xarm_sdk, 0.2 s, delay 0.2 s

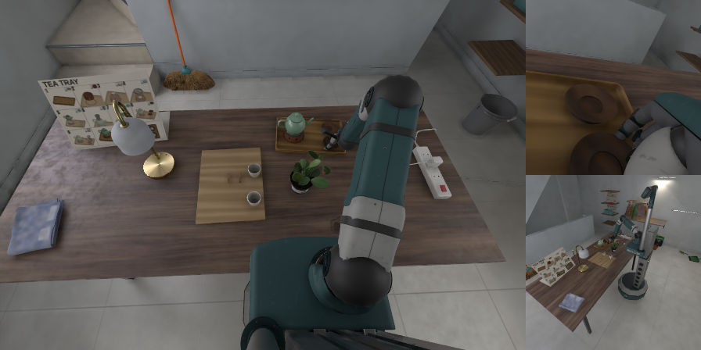R 658 -142 25, 21 25 -94, 77 -64 0, 47, tips 15 4 124, 15 89 125, 6 44 73. Base. Head 0 60. Camera 7 173 848, 50 0 -87, 0 -100 0
arm.set_servo_cartesian([658.0, -142.1, 25.2, -180.0, -19.1, 50.3])
arm.set_gripper_position(417)
arm.move_thumb(14.9, 4.1, 123.8)
arm.move_index(14.9, 88.8, 124.9)
arm.move_middle(6.4, 43.5, 72.5)
base.move(0.0, 0.0, 0.0)
head.move(0.1, 60.0)

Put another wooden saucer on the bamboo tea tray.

arm.set_servo_cartesian([658.3, -142.4, 24.9, -180.1, -19.1, 50.3])
arm.set_gripper_position(495)
arm.move_thumb(14.9, -2.7, 123.8)
arm.move_index(14.9, 95.7, 124.9)
arm.move_middle(6.4, 43.5, 72.6)
base.move(0.1, 0.0, 0.0)
